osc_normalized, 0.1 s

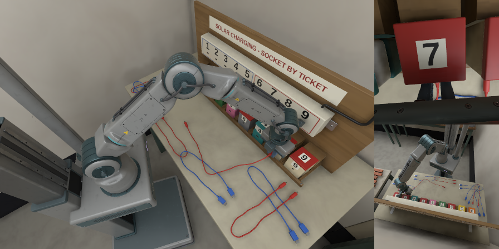R 669 -75 52, 8 2 -100, 31 -95 0, 12. Base. Camera 314 -368 784, 7 60 -80, 96 -25 -10

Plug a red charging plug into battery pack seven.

[0.006, -0.006, -0.001, 0.000, 0.000, 0.000, 0.59, 0.000, 0.000, 0.000]
